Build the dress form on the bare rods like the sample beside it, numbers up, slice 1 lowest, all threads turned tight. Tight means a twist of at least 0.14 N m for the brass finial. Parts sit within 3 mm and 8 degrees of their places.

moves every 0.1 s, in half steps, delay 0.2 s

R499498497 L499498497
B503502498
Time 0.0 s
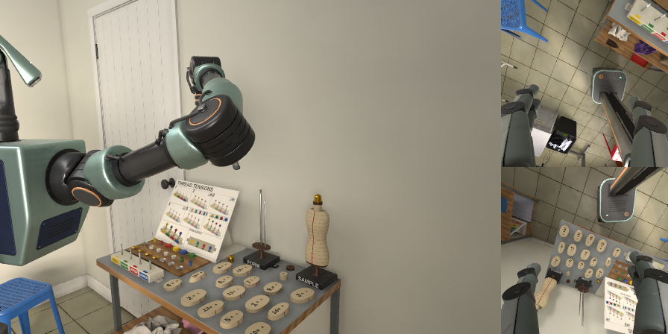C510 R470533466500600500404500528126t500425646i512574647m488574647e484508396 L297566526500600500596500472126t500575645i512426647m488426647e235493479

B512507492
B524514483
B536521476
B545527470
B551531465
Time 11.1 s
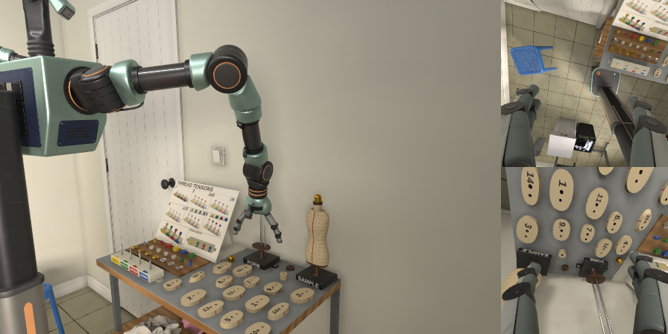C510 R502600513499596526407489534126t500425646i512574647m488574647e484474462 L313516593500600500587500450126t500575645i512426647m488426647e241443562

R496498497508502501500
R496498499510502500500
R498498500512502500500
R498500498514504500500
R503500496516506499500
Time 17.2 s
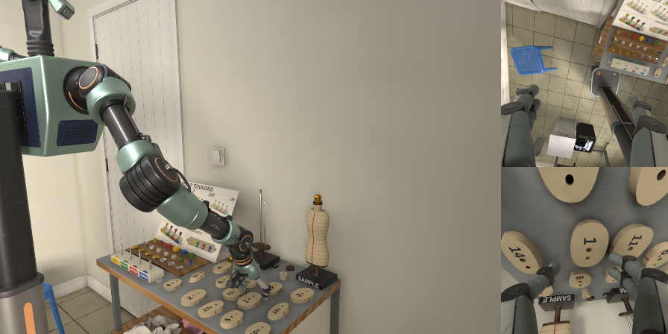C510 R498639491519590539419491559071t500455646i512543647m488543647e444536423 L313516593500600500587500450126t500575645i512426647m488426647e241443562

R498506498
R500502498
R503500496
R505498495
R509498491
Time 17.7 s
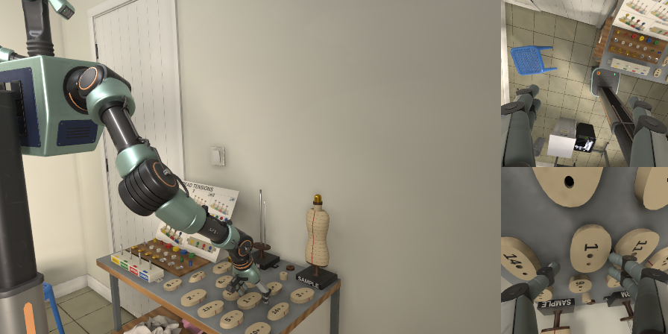C510 R498642491519590539419491559071t500455646i512543647m488543647e443539425 L313516593500600500587500450126t500575645i512426647m488426647e241443562

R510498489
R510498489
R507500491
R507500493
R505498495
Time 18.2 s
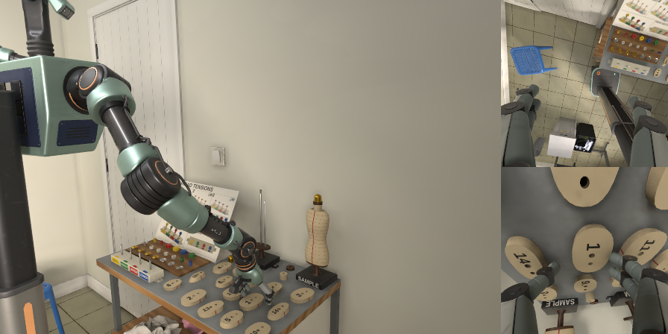C510 R500642489519590539419491559071t500455646i512544647m488543647e444538425 L313516593500600500587500450126t500575645i512426647m488426647e241443562

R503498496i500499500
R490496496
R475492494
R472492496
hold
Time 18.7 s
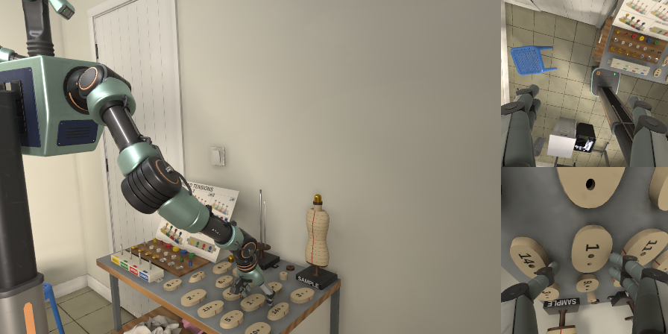C510 R500641488519590539419491559071t500455646i512544647m488543647e444538424 L313516593500600500587500450126t500575645i512426647m488426647e241443562

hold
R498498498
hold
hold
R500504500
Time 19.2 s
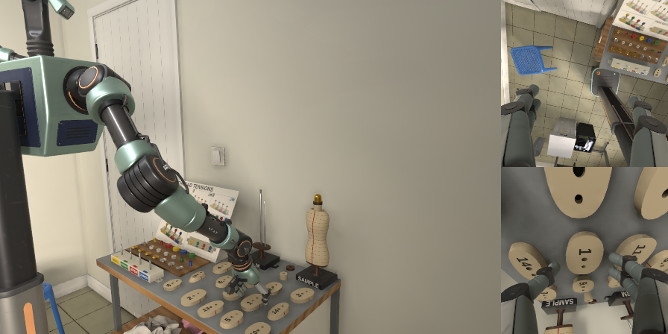C510 R497641488519590539419492559071t500455646i512544647m488543647e444536422 L313516593500600500587500450126t500575645i512426647m488426647e241443562

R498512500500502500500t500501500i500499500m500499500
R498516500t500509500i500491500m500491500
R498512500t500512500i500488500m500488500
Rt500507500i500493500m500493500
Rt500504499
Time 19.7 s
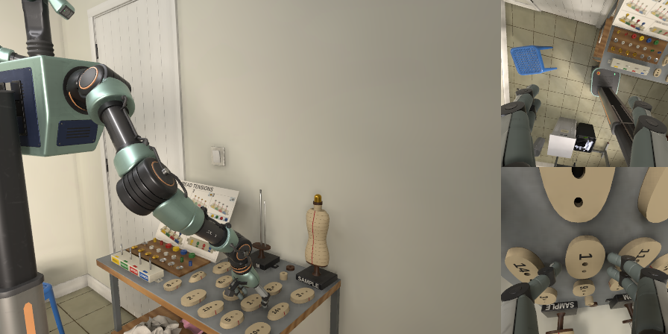C510 R497643488520590539420492559063t500460646i512539647m488539647e442538423 L313516593500600500587500450126t500575645i512426647m488426647e241443562

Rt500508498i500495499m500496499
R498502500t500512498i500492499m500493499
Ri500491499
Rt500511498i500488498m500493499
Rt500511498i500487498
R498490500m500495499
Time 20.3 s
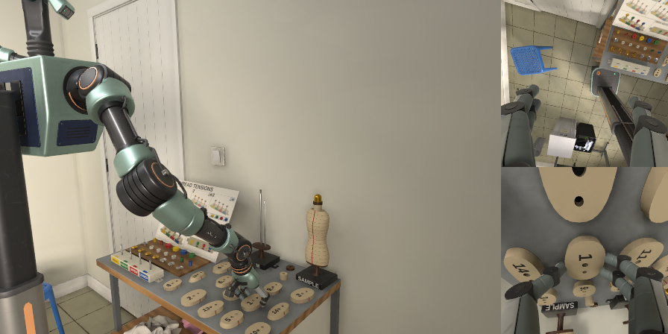C510 R498643488520590539420492559049t500466645i512535647m488529646e442539424 L313516593500600500587500450126t500575645i512426647m488426647e241443562

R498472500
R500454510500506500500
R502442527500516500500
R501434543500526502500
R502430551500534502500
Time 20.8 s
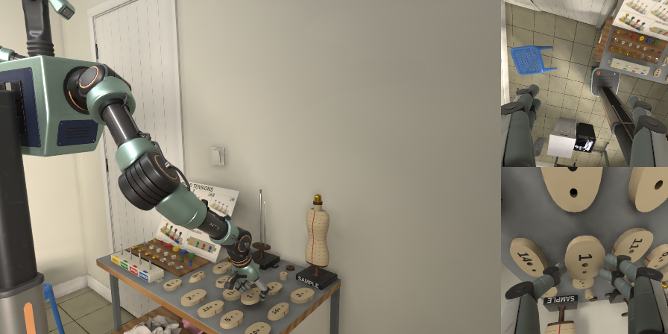C510 R498637490521590538422492562049t500466645i512535647m488528646e444535421 L313516593500600500587500450126t500575645i512426647m488426647e241443562

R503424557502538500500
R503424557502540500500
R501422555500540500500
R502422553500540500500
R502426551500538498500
